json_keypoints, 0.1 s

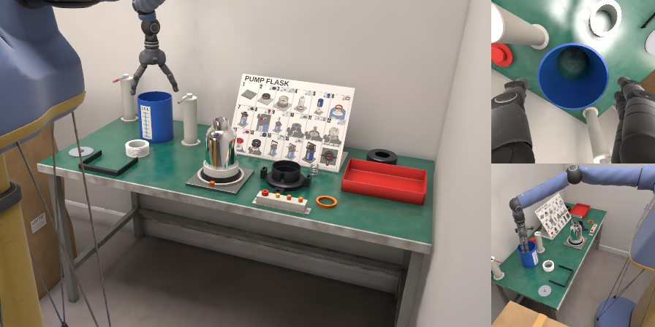R 943 84 226, 0 0 -100, -56 83 0, 152, tips 0 -93 176, 15 90 178, -15 91 178. Base. Camera -838 -968 846, 85 30 -43, 34 -94 2
{"arm": {"points": [942.3, 83.2, 346.4, 991.4, 12.5, 226.4, 894.4, 154.9, 226.5], "thumb": [0.0, -92.8, 176.1], "index": [15.2, 90.4, 178.0], "middle": [-15.2, 91.3, 178.0]}, "base": [0.0, 0.0, 0.000]}

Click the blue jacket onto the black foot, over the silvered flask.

{"arm": {"points": [942.5, 83.0, 328.1, 991.5, 12.2, 208.1, 894.6, 154.6, 208.2], "thumb": [0.0, -92.7, 176.1], "index": [15.2, 90.7, 177.9], "middle": [-15.2, 91.2, 178.1]}}
